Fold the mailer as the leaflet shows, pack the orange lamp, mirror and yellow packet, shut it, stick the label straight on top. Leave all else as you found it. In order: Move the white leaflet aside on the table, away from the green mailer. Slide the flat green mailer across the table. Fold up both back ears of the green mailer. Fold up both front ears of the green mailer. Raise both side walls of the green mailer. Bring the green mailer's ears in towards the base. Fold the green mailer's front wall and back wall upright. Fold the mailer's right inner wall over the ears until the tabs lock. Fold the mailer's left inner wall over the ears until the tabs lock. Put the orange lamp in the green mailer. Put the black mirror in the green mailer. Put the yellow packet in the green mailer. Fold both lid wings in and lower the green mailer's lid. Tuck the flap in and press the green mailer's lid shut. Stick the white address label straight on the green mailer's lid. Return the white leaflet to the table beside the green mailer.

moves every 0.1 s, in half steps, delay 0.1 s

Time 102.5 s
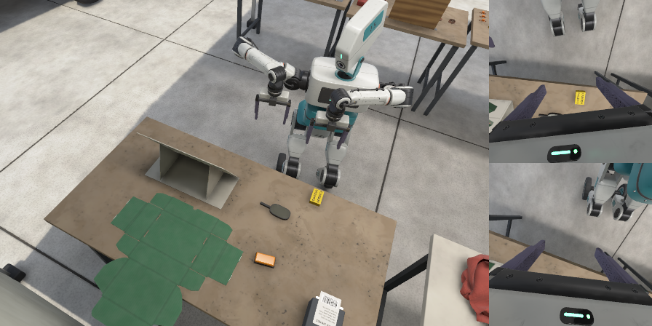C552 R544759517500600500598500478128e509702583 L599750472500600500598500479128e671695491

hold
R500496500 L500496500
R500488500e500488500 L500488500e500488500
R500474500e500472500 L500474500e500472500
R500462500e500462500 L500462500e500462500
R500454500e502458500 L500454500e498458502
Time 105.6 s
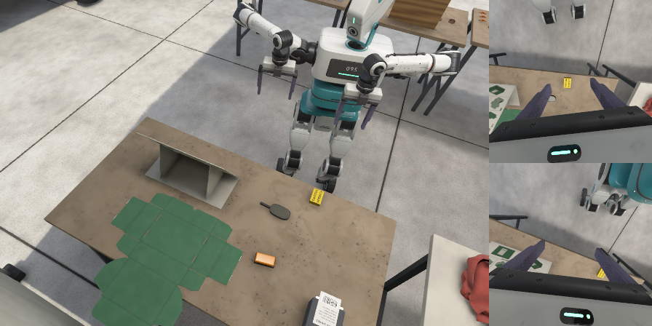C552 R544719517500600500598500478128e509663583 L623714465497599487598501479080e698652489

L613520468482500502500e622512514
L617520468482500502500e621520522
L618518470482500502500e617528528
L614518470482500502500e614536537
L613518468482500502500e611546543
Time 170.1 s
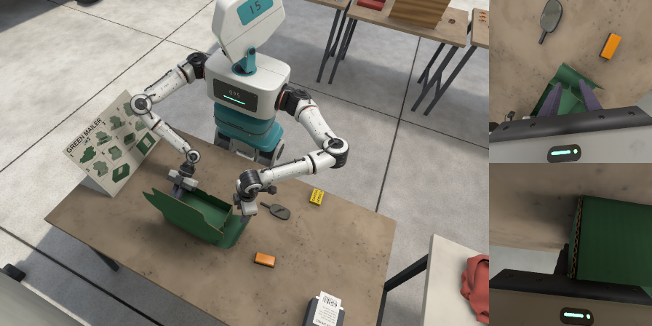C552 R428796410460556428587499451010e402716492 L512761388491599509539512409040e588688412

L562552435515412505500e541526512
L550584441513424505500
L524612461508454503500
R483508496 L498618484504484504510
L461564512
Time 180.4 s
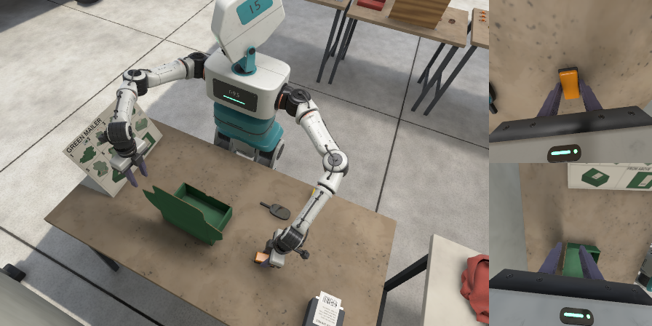C552 R410740415500600500551500586045e404684489 L532795359475597506474499403044e591703412

L500482500500500500497
L500500500500500500497
L500500500500500500497
L492496505500498500497
L456482527500484500497
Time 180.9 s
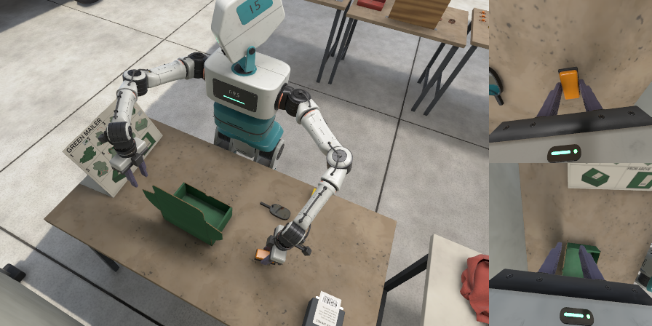C552 R410740415500600500551500586045e404684489 L531790359475597506475499403044e592702412

L417466551500470500497e496472500
L398458563500464500497e483466494
L396458565502464500497e471466491
L398458565502462502497e463466490
L398460565502462502497e451464489
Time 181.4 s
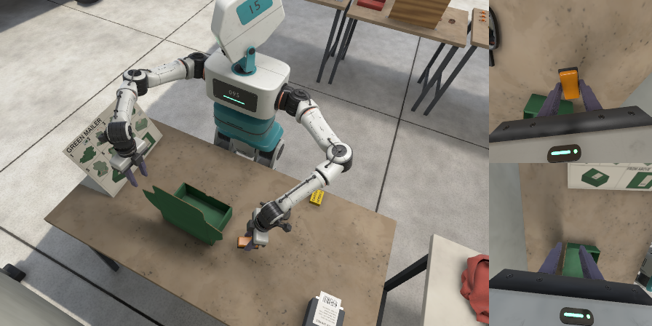C552 R410739415500600500551500586045e405684489 L508781374474597499503499400044e586693411

L398458563500462500497
L398460563500462500497
L396468565502460502497
L394478565502454502497e399470498
L392492563502448502497e382472506
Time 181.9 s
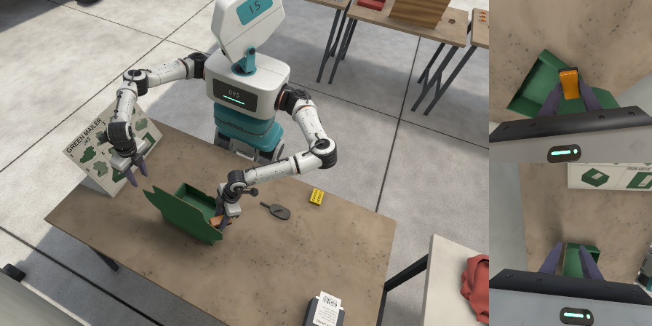C552 R410739415500600500551500586045e405684489 L480771391476597489539499408044e564684409

L394504561500444502497e373480517
L394512561500442502497e366494528
L397520559500442502497e367508538
L410548545500450502497e379532540
L426580526500464502500e399554538
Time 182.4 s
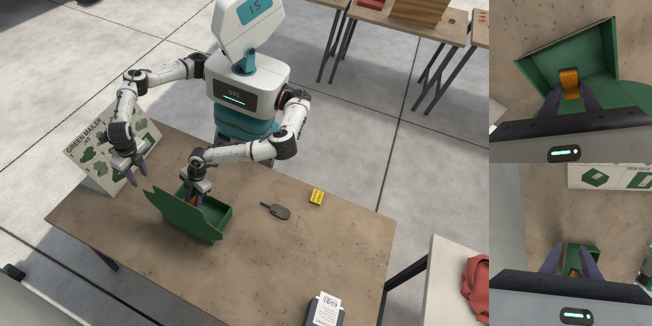C552 R410740415500600500551500586045e405684489 L451774408485597479580499440044e529685417

L452604499500480502500
L476612482
L492586483
L501546492500502502510
L504518498500500500500
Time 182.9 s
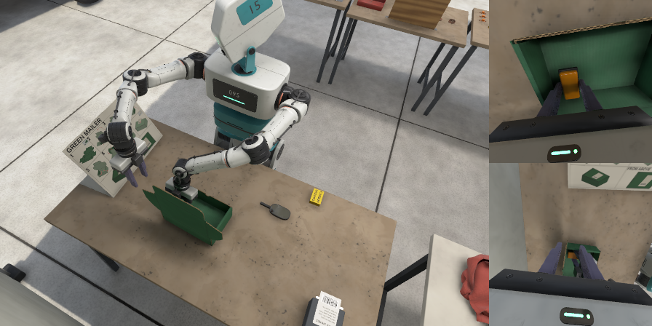C552 R410740415500600500551500586045e405684489 L442798407487597477587500451044e518701421

hold
hold
L500492502
L505450508
L514406515500502500500e523430488
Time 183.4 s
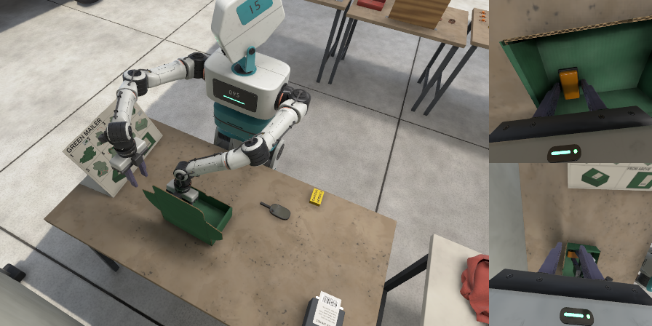C552 R410740415500600500551500586045e404684489 L442799407487597477587500451054e518701421

L532394521500510498500e539416484
L552406521502522496522e560426478
L582440512503540492500e585450467
L607472503505556487500e605468463
L619490500505562487500e613482466
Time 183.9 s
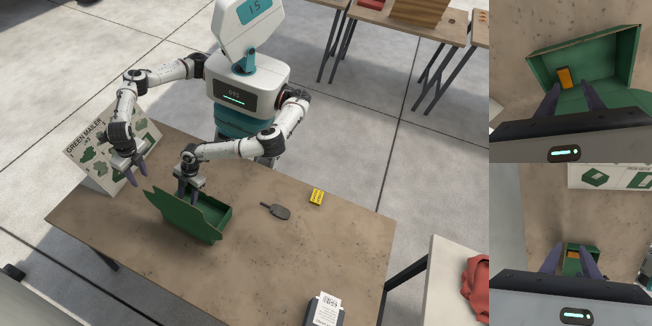C552 R410740415500600500551500586045e404684489 L457775412486597481574497432073e538682414

L622494498505564487500e616492474
L624496497505564485500e615496484
L624498497505564485500e612496495
L624498497505564485500
L625498499505562485500
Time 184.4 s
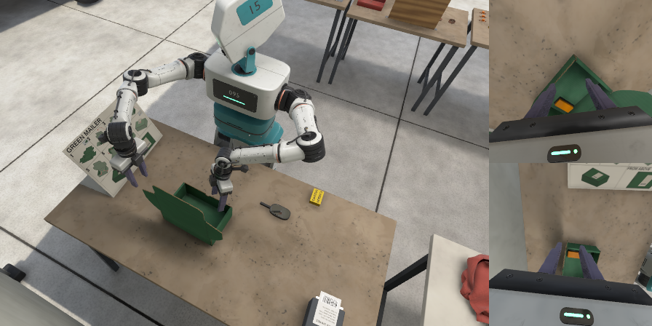C552 R410740415500600500551500586045e405684489 L489773411489599492522494403076e570680410

L625506501503556488500
L623514504503548490500e603514524
L621520508503538492500
L620526510501532492500e611540541
L620528510501528492500e608550551
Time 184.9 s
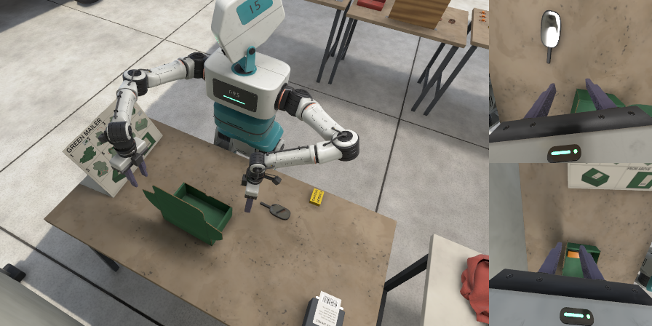C552 R410739415500600500551500586045e404684489 L519775412494600497479496402076e594684415

L618528510503526492500e605558562
L618526512501526494500
L612526511501526494500
L569516507501516494500
L522506502
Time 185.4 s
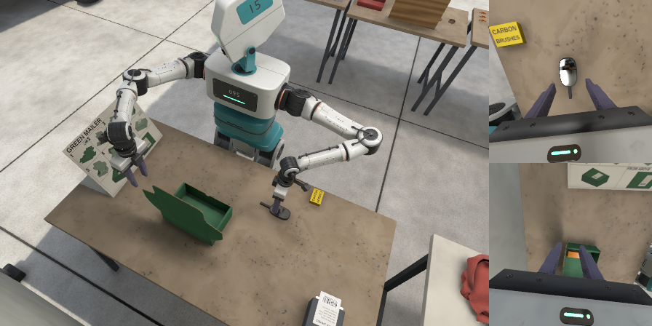C552 R410739415500600500551500586045e404684489 L551783414498600500455499411076e623698434

hold
hold
L500500500500500500500
hold
L498528496500502500497
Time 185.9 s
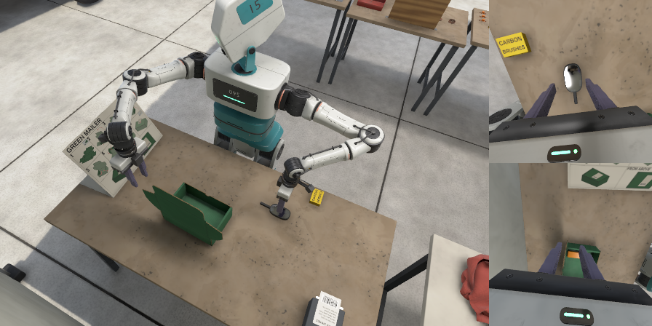C552 R410740415500600500551500586045e404684489 L554783415500600500453500412076e624699436

L495582490500504500500
L497598490e475516468
Re502496502 L497568494e486520485
L498530498498500502497e496516498
L500510500
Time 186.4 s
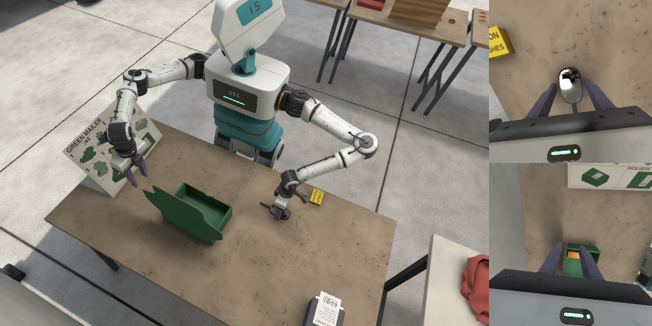C552 R410739415500600500551500586045e405683490 L553801413500600500451500413070e619702430

L500502500500500502497
L500500498500500500500
L500500500500500500497
hold
L500500500500500500497
